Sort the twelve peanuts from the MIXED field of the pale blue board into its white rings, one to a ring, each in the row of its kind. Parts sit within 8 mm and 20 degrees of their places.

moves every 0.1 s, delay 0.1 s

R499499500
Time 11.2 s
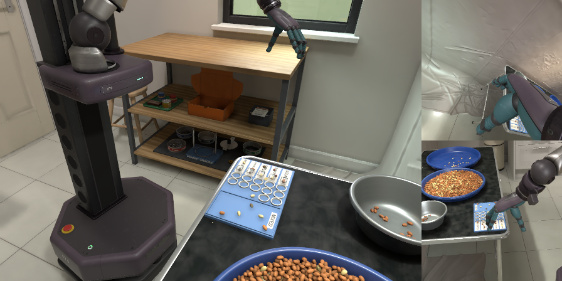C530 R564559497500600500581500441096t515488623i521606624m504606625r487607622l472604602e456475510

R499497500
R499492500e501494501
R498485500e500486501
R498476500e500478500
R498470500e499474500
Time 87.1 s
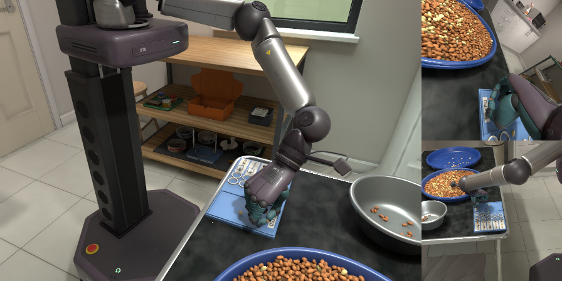C530 R531619364497600498419496442000t517536606i519554607m506544569r490541561l479540556e528530459

Re501497501
hold
hold
hold
hold
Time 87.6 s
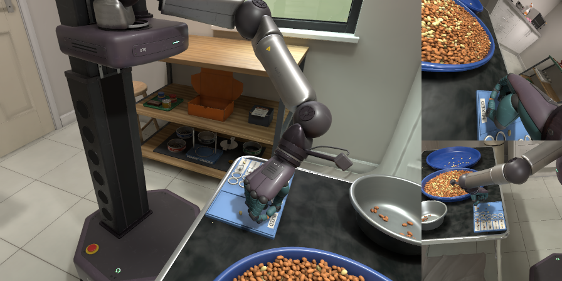C530 R531617364497600498419496442000t517536606i519554607m506544569r490541561l479540556e529529459

Re504486492
Re507471485
Re508461479
Re507459474
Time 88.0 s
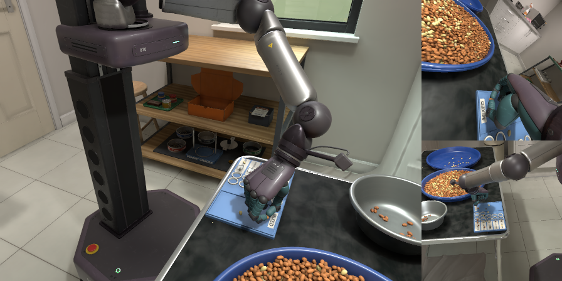C530 R531617364497600498419496442000t517536606i519554607m506544569r490541561l479540556e530521456

Re505460470
hold
hold
hold
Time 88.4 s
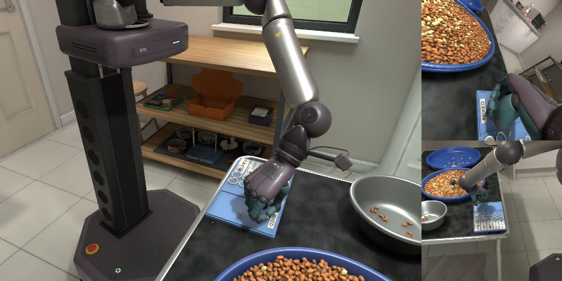C530 R531617363497600498419496442000t517536606i519554607m506544569r490541561l479540556e531512449

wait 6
R500499500
hold
hold
hold
R500498503500492499500
R502497506501483499500
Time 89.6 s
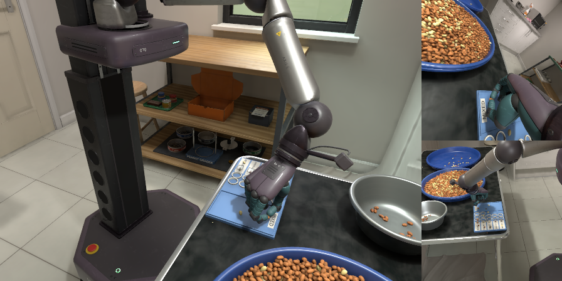C530 R531617364497600498419496442000t517536606i519554607m506544569r490541561l479540556e531511449

R504495510501474499500
R506494512501468499500
R507495514500463500500
R508495515500460500500
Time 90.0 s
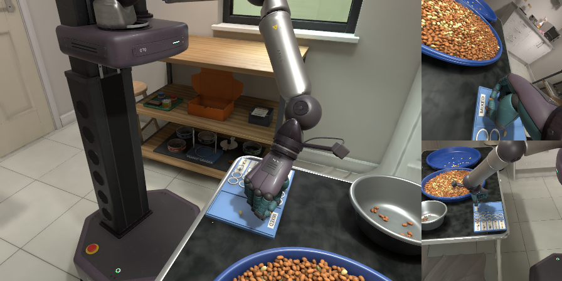C530 R533616367498600498439498421000t517536606i519554607m506544569r490541561l479540556e531505456

R508496516500459500500
R508497516501458499500
R508498516501458499500
R508499516501458499500
